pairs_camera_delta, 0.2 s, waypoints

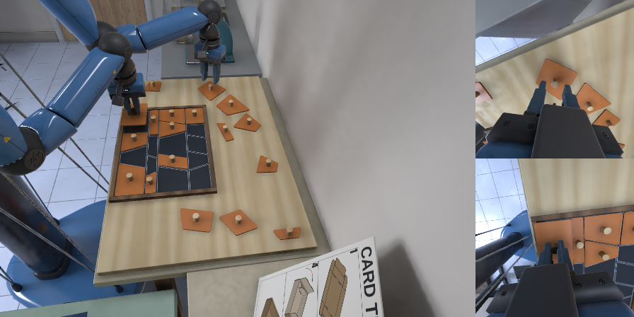R -318 -150 927, -9 53 85, 97 -13 19, 14. L -96 -285 1074, -5 67 74, 92 32 -22, 35. Base. Camera 682, 6 -67 -74

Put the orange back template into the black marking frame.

R: position x=+1 y=+7 z=+7 rotation rx=+0.0 ry=-0.2 rz=-0.2 grip=-14 | L: position x=+0 y=+8 z=+6 | base forward=+0 left=+0 turn_left=+0.0
